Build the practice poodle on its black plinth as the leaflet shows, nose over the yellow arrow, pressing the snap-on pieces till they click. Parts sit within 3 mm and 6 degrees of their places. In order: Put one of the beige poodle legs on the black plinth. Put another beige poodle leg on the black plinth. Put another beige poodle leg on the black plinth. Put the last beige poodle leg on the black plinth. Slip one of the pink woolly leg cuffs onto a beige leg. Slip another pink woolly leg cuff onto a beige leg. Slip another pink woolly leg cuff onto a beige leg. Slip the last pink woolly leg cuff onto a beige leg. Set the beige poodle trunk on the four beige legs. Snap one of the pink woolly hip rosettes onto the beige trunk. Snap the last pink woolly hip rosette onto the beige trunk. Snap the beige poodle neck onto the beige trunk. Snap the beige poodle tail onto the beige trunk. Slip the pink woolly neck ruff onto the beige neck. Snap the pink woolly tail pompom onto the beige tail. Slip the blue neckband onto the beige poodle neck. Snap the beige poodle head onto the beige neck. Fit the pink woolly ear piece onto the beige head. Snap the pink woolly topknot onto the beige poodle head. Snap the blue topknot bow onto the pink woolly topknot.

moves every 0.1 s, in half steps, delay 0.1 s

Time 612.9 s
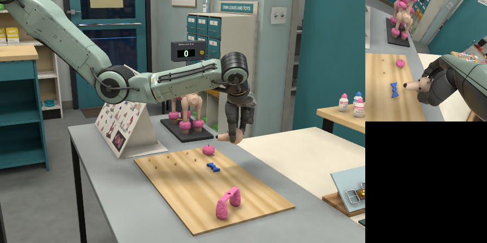C518 R547603529501600500541500591042t519523649i531585650m508584649r487551568e457563515

R476426568501526502500
R472420579501532502500
R467420587500534500500
R465424593500534500500
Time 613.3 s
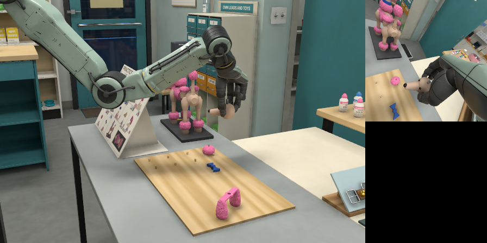C518 R542586544500600500559500581042t519523649i531585650m508584649r486551567e452568523

R465428597501536502500
R464432600501538502500
R460442601501538502500
R460448606501538502500t503518496
